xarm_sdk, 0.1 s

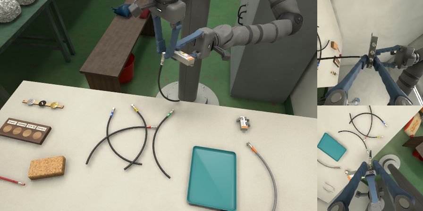R 661 -73 301, 4 -3 -100, -65 -76 -1, 18. L 637 -42 282, 73 -63 25, -25 10 96, 16. Camera 1228 13 753, -61 -13 -78, -16 99 -4
right.set_servo_cartesian([661.3, -72.5, 300.5, -179.7, -2.9, -40.4])
right.set_gripper_position(123)
left.set_servo_cartesian([637.2, -42.3, 281.8, 75.4, -5.0, 50.4])
left.set_gripper_position(113)

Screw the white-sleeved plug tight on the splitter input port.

right.set_servo_cartesian([660.6, -73.9, 294.1, -180.1, -2.8, -40.4])
left.set_servo_cartesian([637.6, -44.6, 277.7, 73.7, 22.7, 43.0])
left.set_gripper_position(3)
